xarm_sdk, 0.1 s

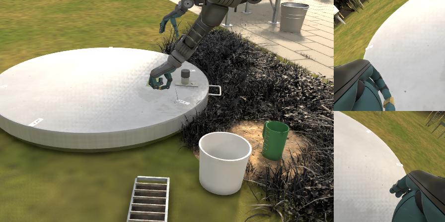R 509 -111 326, 0 0 -100, 100 0 0, 96, tips 15 -12 123, 21 106 124, 4 106 125, -13 107 122. L 190 389 223, -1 0 -100, -76 -65 1, 2, tips 18 -32 106, 19 -54 107, 7 -45 63, -10 -42 56. Base. Camera -598 1423 801, 52 -72 -46, -80 -60 3
right.set_servo_cartesian([508.6, -110.7, 326.3, -179.9, 0.0, 90.0])
right.set_gripper_position(850)
right.move_thumb(14.9, -12.0, 123.1)
right.move_index(21.1, 105.6, 124.2)
right.move_middle(4.0, 106.3, 125.3)
right.move_ring(-12.5, 106.7, 121.6)
left.set_servo_cartesian([190.3, 389.0, 222.8, 179.7, 0.2, -49.6])
left.set_gripper_position(18)
left.move_thumb(17.6, -32.0, 106.5)
left.move_index(19.2, -53.6, 107.4)
left.move_middle(6.6, -44.5, 63.1)
left.move_ring(-10.0, -42.2, 55.9)
base.move(0.0, 0.0, 0.0)

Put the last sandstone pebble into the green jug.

right.set_servo_cartesian([509.1, -111.0, 326.5, -180.0, 0.0, 90.0])
left.set_servo_cartesian([176.0, 391.1, 222.6, 179.7, 0.3, -51.5])
left.set_gripper_position(0)
left.move_thumb(17.5, -34.4, 104.2)
left.move_index(19.7, -49.1, 105.0)
left.move_middle(6.7, -44.6, 63.1)
left.move_ring(-10.0, -42.3, 55.9)
